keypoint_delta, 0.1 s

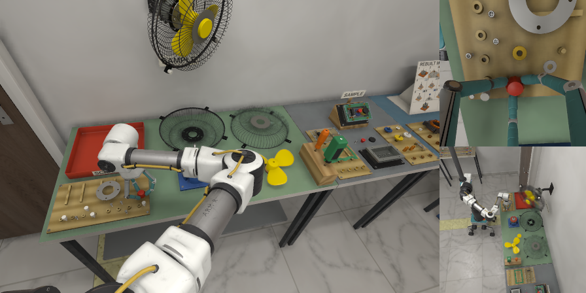R -259 777 479, 0 100 0, 33 0 94, 24, tips 0 -15 199, 18 11 199, -17 10 199. Base. Camera 1601, 4 72 69, 100 -6 0

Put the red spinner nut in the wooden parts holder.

R500502500504500515494500487t500511496i484491494m516492494 B500500500
